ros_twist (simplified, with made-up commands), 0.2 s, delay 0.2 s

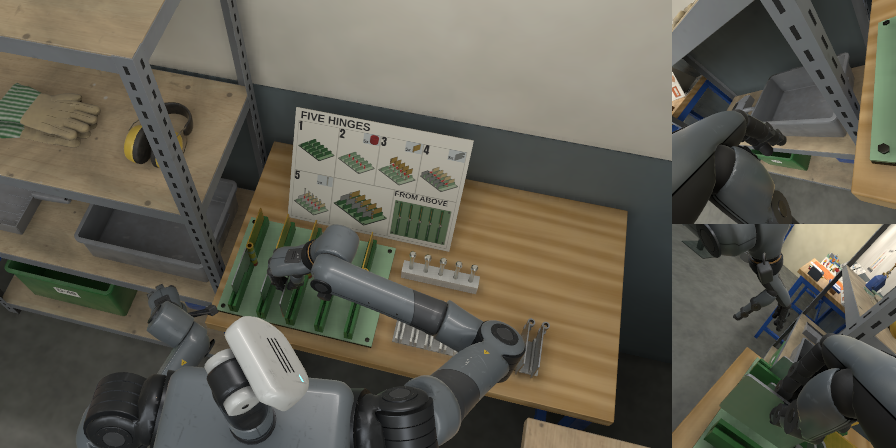R 438 39 160, 0 6 -100, 12 99 6, 0, tips 17 40 123, 24 54 125, 6 54 124, -14 43 56. L 386 295 56, 0 0 -100, -82 -57 0, 96, tips 17 13 122, 29 -106 123, 6 -107 125, -18 -107 121. Base. Camera -193 -179 1537, 50 8 -86, 11 -99 -3

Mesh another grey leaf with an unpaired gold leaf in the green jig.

right_twist: {linear: {x: 0.015, y: -0.005, z: -0.029}, angular: {x: 0.00, y: 0.00, z: 0.00}}
right_gripper: {position: 0.000}
right_thumb: {thumb_x: 0.000, thumb_y: 0.000, thumb_z: 0.000}
right_index: {index_x: 0.000, index_y: 0.000, index_z: 0.000}
right_middle: {middle_x: 0.000, middle_y: 0.000, middle_z: 0.000}
right_ring: {ring_x: 0.000, ring_y: 0.000, ring_z: 0.000}
left_twist: {linear: {x: 0.000, y: 0.000, z: 0.000}, angular: {x: 0.00, y: 0.00, z: 0.00}}
left_gripper: {position: 0.096}
left_thumb: {thumb_x: 0.000, thumb_y: 0.000, thumb_z: 0.000}
left_index: {index_x: 0.000, index_y: 0.000, index_z: 0.000}
left_middle: {middle_x: 0.000, middle_y: 0.000, middle_z: 0.000}
left_ring: {ring_x: 0.000, ring_y: 0.000, ring_z: 0.000}
cmd_vel: {linear: {x: 0.000, y: 0.000}, angular: {z: 0.00}}
